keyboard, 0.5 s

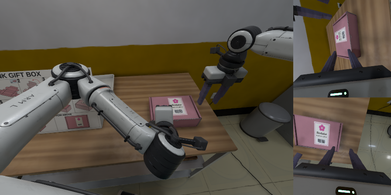R 274 371 339, 0 100 0, 100 0 8, 60. L 74 380 273, 16 60 78, 4 79 -61, 47. Base. Head 12 46. Camera 1264, 0 72 70, 100 0 0

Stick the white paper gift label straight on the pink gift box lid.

R> d22 r7 w3 L> a57 r26 w7 z13
